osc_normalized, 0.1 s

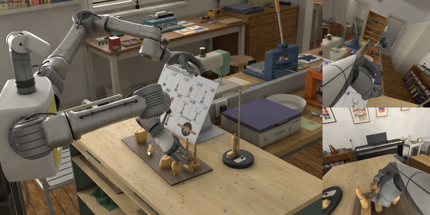R 615 51 78, 68 -2 -73, -3 -100 1, 23, tips 16 33 133, 25 71 135, 6 73 134, -11 44 69. L 722 312 341, 59 -57 -57, -70 -72 0, 34, tips 14 -25 134, 26 -76 135, 7 -76 135, -11 -43 71. Base. Camera 328 -1374 939, 12 91 -40, 99 -15 -5

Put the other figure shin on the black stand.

[0.002, 0.001, -0.001, 0.000, 0.000, 0.000, 0.39, 0.000, 0.000, 0.000, 0.000, 0.000, 0.000, 0.000, 0.000, 0.000, 0.000, 0.000, 0.000, 0.000, 0.000, 0.000, 0.000, 0.000, 0.000, 0.34, 0.000, 0.000, 0.000, 0.000, 0.000, 0.000, 0.000, 0.000, 0.000, 0.000, 0.000, 0.000, 0.000, 0.000, 0.000]
